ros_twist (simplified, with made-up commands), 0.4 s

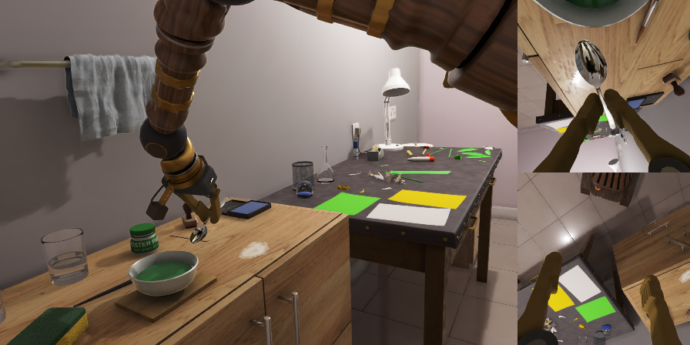R 429 32 330, 0 0 -100, 0 100 0, 100. L 472 561 112, 51 -27 -81, 52 85 5, 4. Camera -241 549 340, 97 -12 -21, -14 -99 -7

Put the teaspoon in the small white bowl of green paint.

right_twist: {linear: {x: 0.000, y: 0.000, z: 0.000}, angular: {x: 0.00, y: 0.00, z: 0.00}}
right_gripper: {position: 0.100}
left_twist: {linear: {x: -0.084, y: 0.125, z: -0.051}, angular: {x: -0.17, y: -0.15, z: 0.18}}
left_gripper: {position: 0.000}
